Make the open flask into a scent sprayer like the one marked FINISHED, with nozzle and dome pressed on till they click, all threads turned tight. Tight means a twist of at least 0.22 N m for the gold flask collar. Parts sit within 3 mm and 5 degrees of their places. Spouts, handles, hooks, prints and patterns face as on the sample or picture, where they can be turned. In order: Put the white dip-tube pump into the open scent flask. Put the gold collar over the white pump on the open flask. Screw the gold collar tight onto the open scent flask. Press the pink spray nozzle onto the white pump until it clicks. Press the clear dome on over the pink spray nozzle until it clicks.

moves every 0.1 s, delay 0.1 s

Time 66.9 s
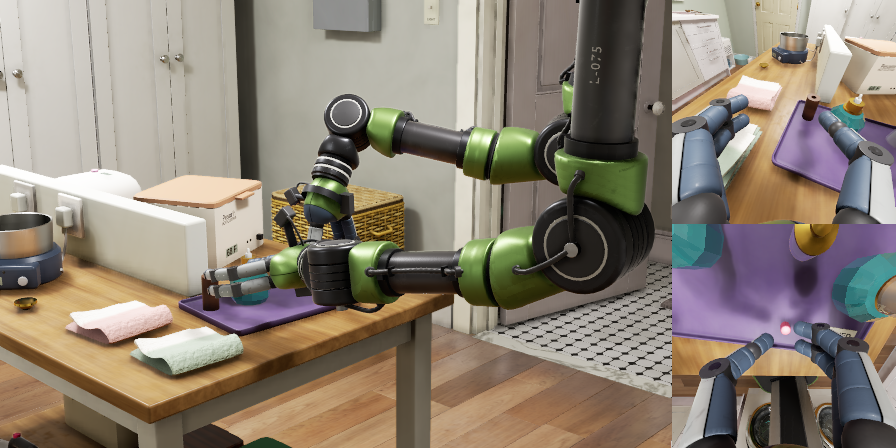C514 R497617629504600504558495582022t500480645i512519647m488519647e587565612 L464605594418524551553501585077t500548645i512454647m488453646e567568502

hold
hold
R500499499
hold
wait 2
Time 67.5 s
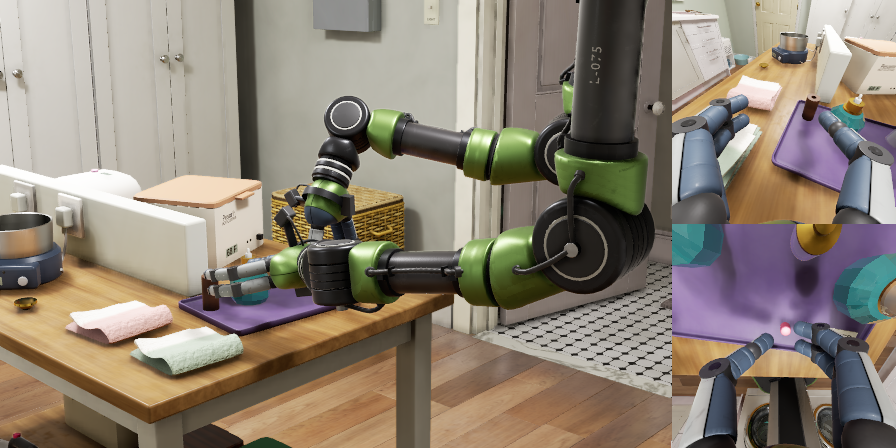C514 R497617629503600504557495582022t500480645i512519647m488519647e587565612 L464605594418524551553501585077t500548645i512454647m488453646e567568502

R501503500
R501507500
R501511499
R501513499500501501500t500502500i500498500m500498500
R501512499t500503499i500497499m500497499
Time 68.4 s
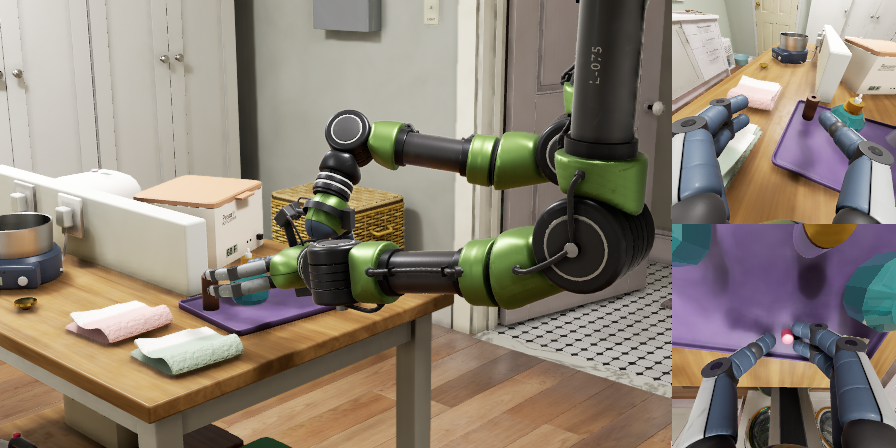C514 R498623629503600504557495582017t500483645i512517646m488516646e588565612 L464605594418524551553501585077t500548645i512454647m488453646e567568502

Rt500502501i500497501m500497501
Ri500496500m500495500
Rt500504501i500494500m500494500
Rt500505500i500494500m500494500
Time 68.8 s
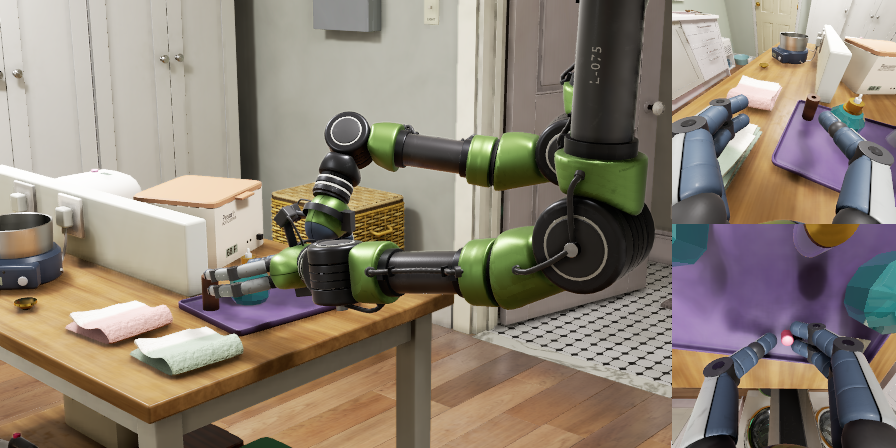C514 R498623629503600504557495582013t500484645i512515647m488514647e587565612 L464605594418524551553501585077t500548645i512454647m488453646e567568502

Rt500505500i500495500m500495500
Rt500506500i500494500m500494500
Rt500502499i500498499m500498499
Rt500506497i500496498m500495497
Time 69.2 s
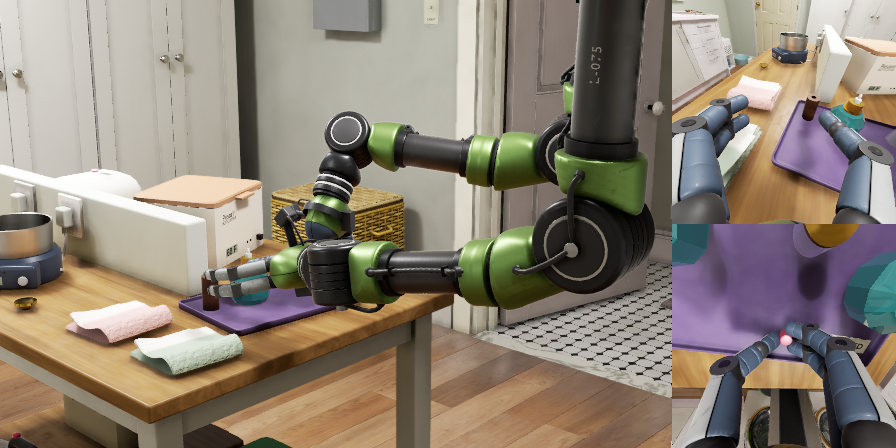C514 R498623629503600504557495582004t500488646i512509647m488510648e587565612 L464605594418524551553501585077t500548645i512454647m488453646e567568502

Rt500510495i500493496m500492496
Rt500512494i500491496m500490496
Ri500491496m500490496
Rt500511495
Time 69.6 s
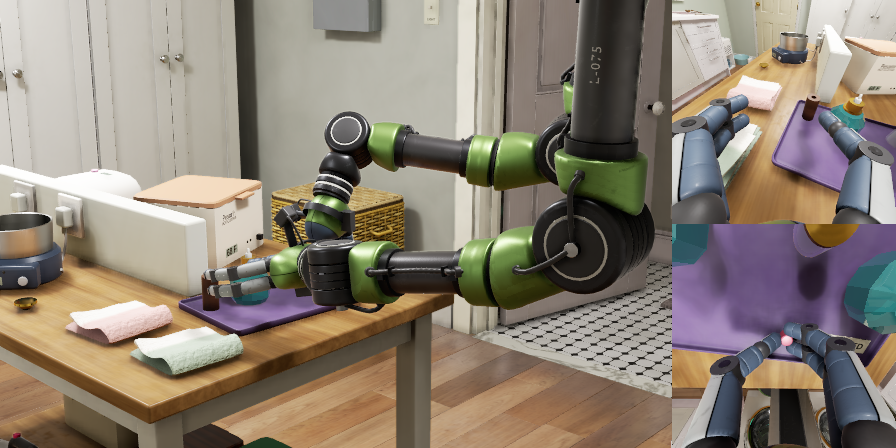C514 R498623629503600504557495582002t500490645i512508646m488509647e587565612 L464605594418524551553501585077t500548645i512454647m488453646e567568502

hold
hold
R500488499500504500500
R497476499500508500500
R488463499500516500500
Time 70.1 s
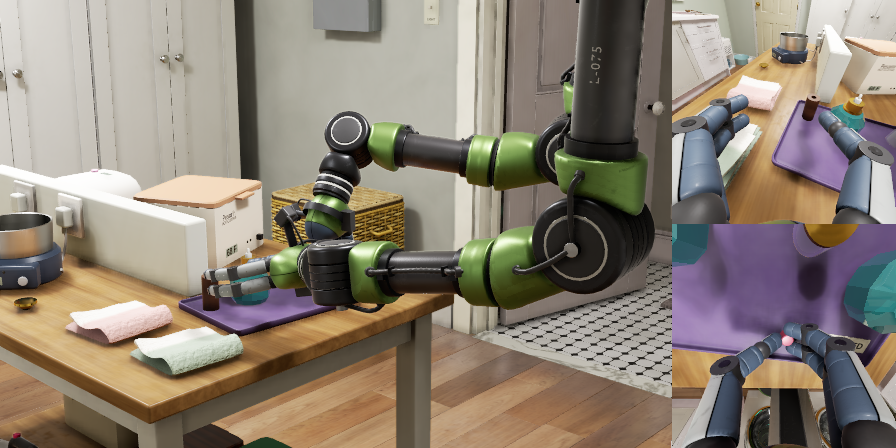C514 R498622629503600504558495581001t500490645i512508646m488509647e588565612 L464605594418524551553501585077t500548645i512454647m488453646e567568502

R476455500500524500500
R464452500500532500500
R455453500500537500500
R450457500500539501500
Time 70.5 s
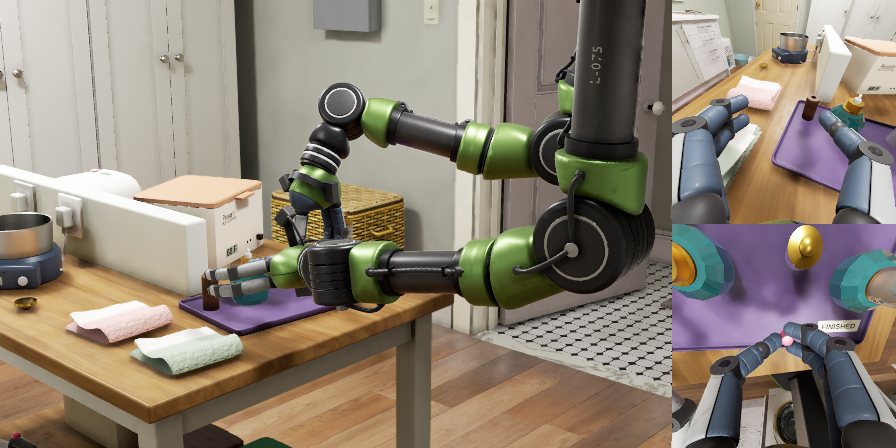C514 R491609629504600503576495565001t500490645i512508646m488509647e584564612 L464605594418524551553501585077t500548645i512454647m488453646e567568502

R447462499500538501500
R449470499500532501500
R455479499500526501500
R466492499500518501500
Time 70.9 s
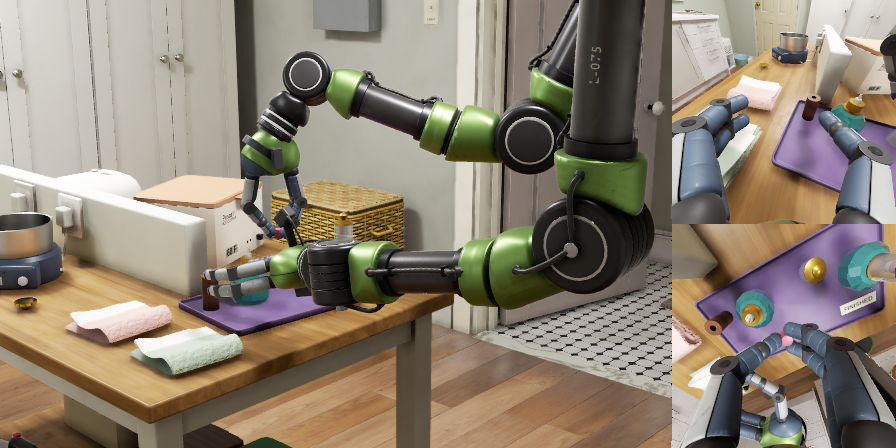C514 R474597629505600501596495528001t500490645i512508646m488509647e570559613 L464605594418524551553501585077t500548645i512454647m488453646e567568502

R478502499501512500500
R489505499
hold
R499501500500501501500
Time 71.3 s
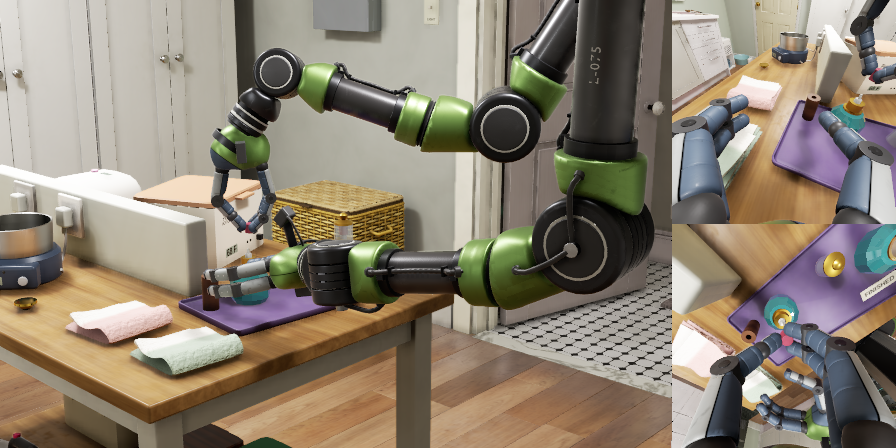C514 R465595629505600501599495511001t500490645i512508646m488509647e562556614 L464605594418524551553500585077t500548645i512454647m488453646e567568501

hold
hold
hold
hold
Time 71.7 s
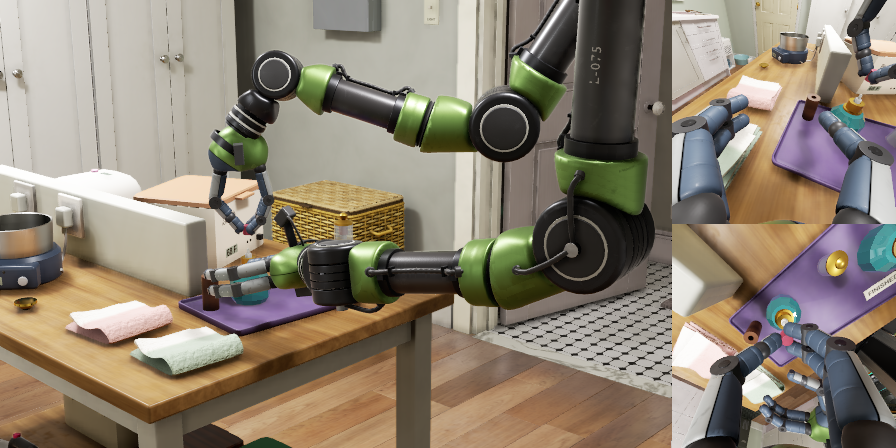C514 R464596629505600501599495511001t500490645i512508646m488509647e562555614 L464605594418524551553500585077t500548645i512454647m488453646e567568501

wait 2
R501504500499500497500
R500508501499500494500
R500511501499500493500
R499512501499501494500
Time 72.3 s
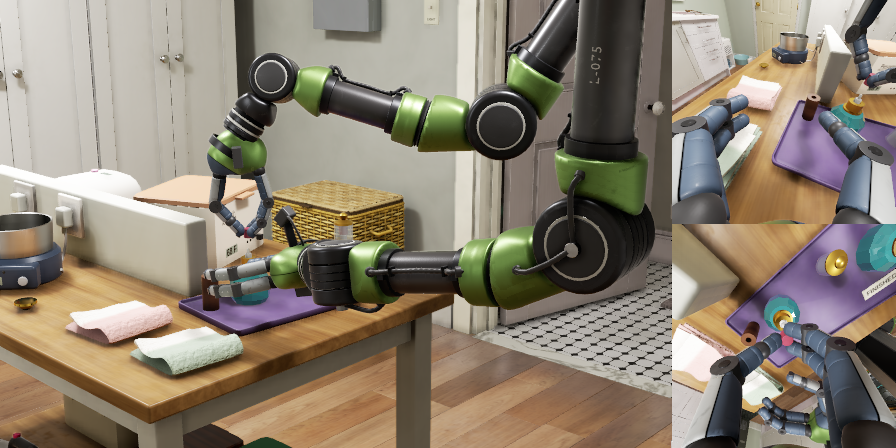C514 R464598629509600500599491511001t500490645i512508646m488509647e561555614 L464605594418524551553501585077t500548645i512454647m488453646e567568501

R500513500
R500511500
R501507500
hold
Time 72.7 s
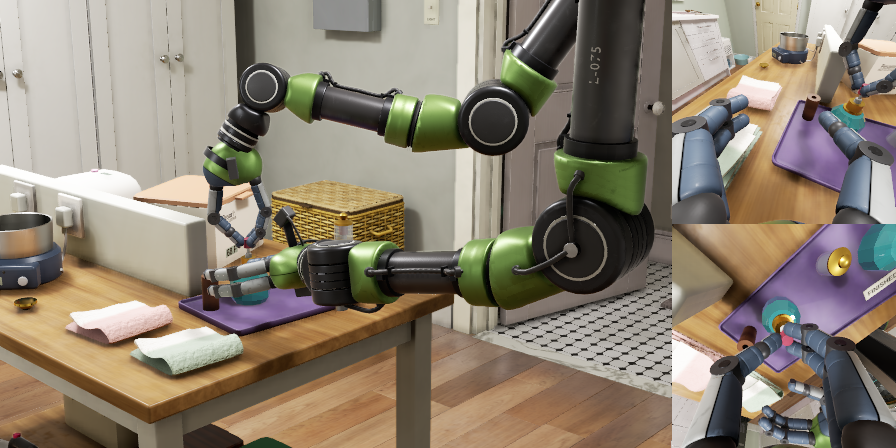C514 R464602629513599499599487510001t500490645i512508646m488509647e559553614 L464605594418524551553500585077t500548645i512454647m488453646e567568501

hold
hold
hold
hold
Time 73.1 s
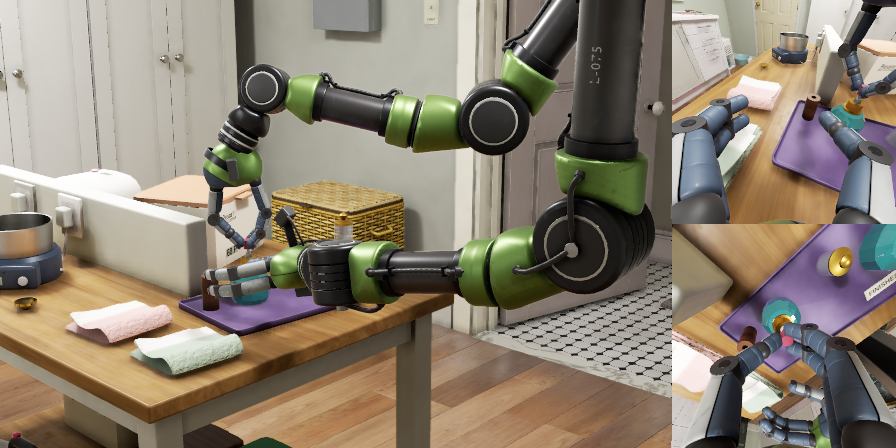C514 R464602629513599499599488510001t500490644i512508646m488509647e559553614 L464605594418524552553500585077t500548645i512454647m488453646e567568501

hold
R502500499498500500500
R502499499497500500500
R502501500497500500500
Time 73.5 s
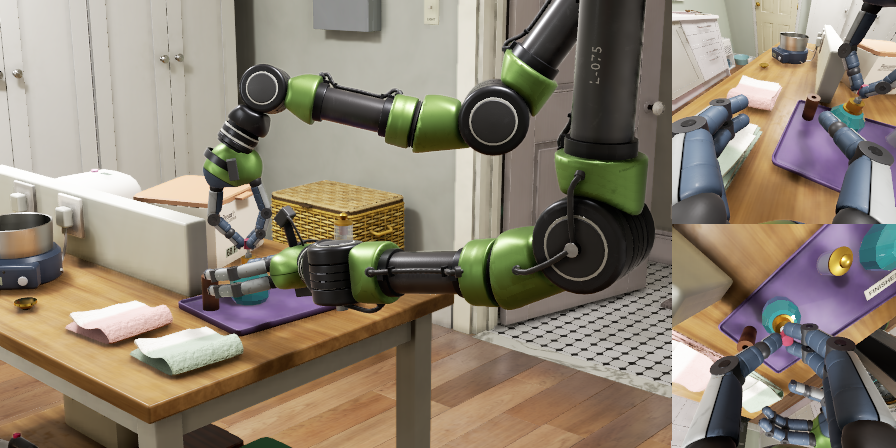C514 R464602629513599498599488510001t500490644i512508646m488509647e559553614 L464605594418524552553500585077t500548645i512454647m488453646e567568501

R502503500
R502506500
R502508499
R502510499
